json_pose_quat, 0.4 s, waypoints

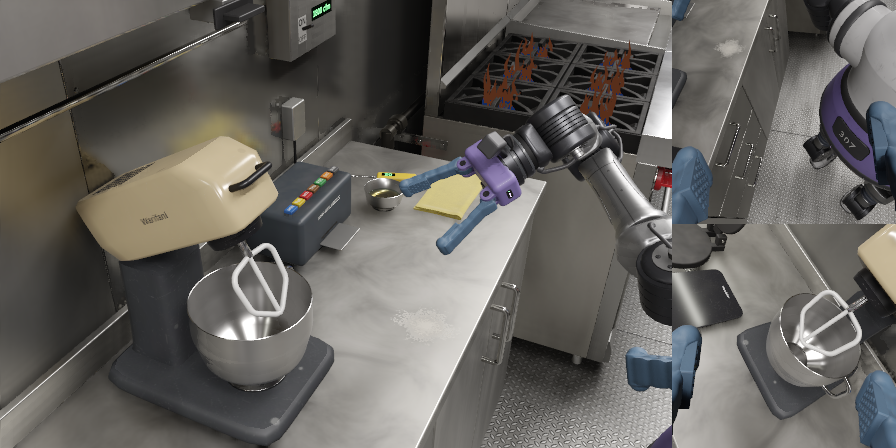R 368 -405 385, 85 -8 -51, 5 -97 24, 100. L 358 55 522, -38 -68 -63, -91 40 12, 100. Camera 735 305 874, -27 -80 -54, -95 32 0
{"right": {"position": [0.368, -0.405, 0.385], "rotation": [0.093, 0.866, 0.083, 0.484], "gripper": 0.100}, "left": {"position": [0.358, 0.055, 0.522], "rotation": [0.386, 0.515, -0.741, 0.188], "gripper": 0.100}}

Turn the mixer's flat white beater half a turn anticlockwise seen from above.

{"right": {"position": [0.457, -0.414, 0.353], "rotation": [0.215, 0.847, -0.124, 0.470]}, "left": {"position": [0.358, 0.054, 0.522]}}
